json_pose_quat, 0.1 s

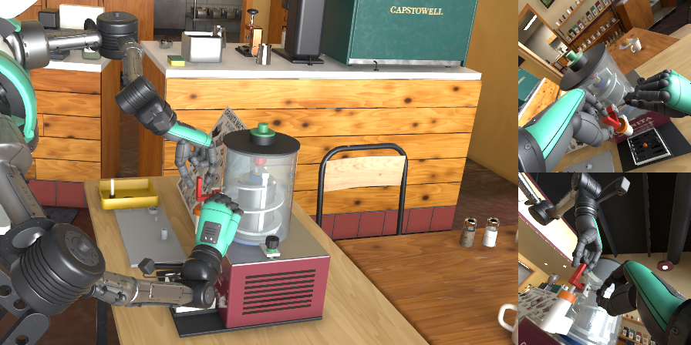R 471 -95 254, 55 83 -11, 8 8 99, 3, tips 16 35 124, 16 60 125, 7 45 62, -10 43 56, -22 42 51. L 431 -36 290, 14 -1 -99, -99 -9 -13, 10, tips 15 -29 124, 15 -65 125, 7 -43 74, -10 -40 66, -22 -39 59. Base. Camera 117 -1238 790, 32 88 -36, 95 -32 8
{"right": {"position": [0.471, -0.095, 0.254], "rotation": [0.185, 0.221, 0.712, 0.640], "gripper": 0.003, "thumb": [0.016, 0.035, 0.124], "index": [0.016, 0.060, 0.125], "middle": [0.007, 0.045, 0.062], "ring": [-0.010, 0.043, 0.056], "little": [-0.022, 0.042, 0.051]}, "left": {"position": [0.431, -0.036, 0.290], "rotation": [0.043, -0.736, 0.673, -0.052], "gripper": 0.010, "thumb": [0.015, -0.029, 0.124], "index": [0.015, -0.065, 0.125], "middle": [0.007, -0.043, 0.074], "ring": [-0.010, -0.040, 0.066], "little": [-0.022, -0.039, 0.059]}, "base": [0.000, 0.000, 0.000]}

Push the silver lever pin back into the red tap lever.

{"right": {"position": [0.470, -0.094, 0.254], "rotation": [0.185, 0.223, 0.711, 0.641], "gripper": 0.000, "thumb": [0.017, 0.047, 0.120], "index": [0.018, 0.046, 0.120]}, "left": {"position": [0.432, -0.036, 0.290], "thumb": [0.015, -0.028, 0.124], "ring": [-0.010, -0.040, 0.065], "little": [-0.021, -0.039, 0.059]}}
